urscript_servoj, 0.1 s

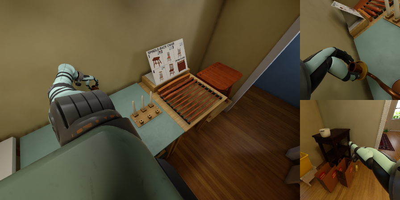R joints -28 44 44 99 55 -54 89, 277 -707 338, 74 6 -67, 8 -100 0, 0, tips 54 81 67, 19 68 88, 4 70 94. L joints -22 60 48 31 113 -76 -52, 65 800 202, -2 -1 -100, -96 -30 2, 35, tips 13 -15 105, 20 -63 106, 6 -62 105. Torso joints 418. Base. Head 54 50. Camera 36 63 786, 37 52 -77, 81 -59 0
servoj([-0.4821, 0.7708, 0.7695, 1.7250, 0.9668, -0.9348, 1.5568]) # right
rq_move(255) # right
set_thumb([0.054, 0.081, 0.067]) # right
set_index([0.019, 0.068, 0.088]) # right
set_middle([0.004, 0.070, 0.094]) # right
servoj([-0.3805, 1.0398, 0.8334, 0.5450, 1.9650, -1.3293, -0.9074]) # left
rq_move(145) # left
set_thumb([0.013, -0.015, 0.105]) # left
set_index([0.020, -0.063, 0.106]) # left
set_middle([0.006, -0.062, 0.105]) # left
set_torso([0.418])
set_base([0.000, 0.000, 0.0000])
set_head([0.9432, 0.8732])

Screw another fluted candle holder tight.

servoj([-0.3841, 1.0369, 0.8336, 0.5519, 1.9638, -1.3251, -0.9018]) # left
rq_move(144) # left
set_index([0.020, -0.063, 0.105]) # left
set_middle([0.005, -0.062, 0.105]) # left
set_head([0.9415, 0.8730])
